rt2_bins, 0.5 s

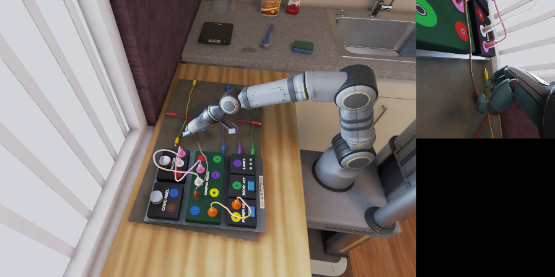R 576 -36 937, 19 -35 -92, 87 49 0, 11, tips 14 23 91, 14 56 92, 5 37 62. Base. Camera 448 507 1623, 9 -61 -79, -99 -14 -1

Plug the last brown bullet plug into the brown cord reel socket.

0 130 125 123 138 134 147 221 128 128 128 128 128 128 128 128 128 128 128 128
